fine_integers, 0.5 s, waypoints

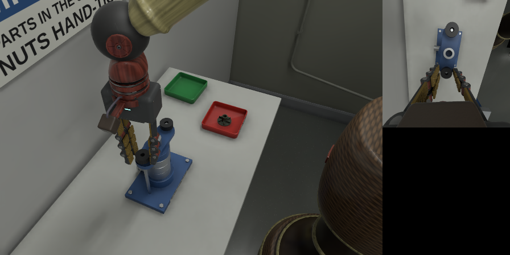R 534 433 175, 0 1 -100, -94 -34 -1, 38. Camera 229 692 670, 39 -56 -73, -82 -57 0
53448,43331,17493,-25600,18007,95,3788

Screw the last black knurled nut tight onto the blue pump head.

53473,43294,17523,-31318,-118,62,3791
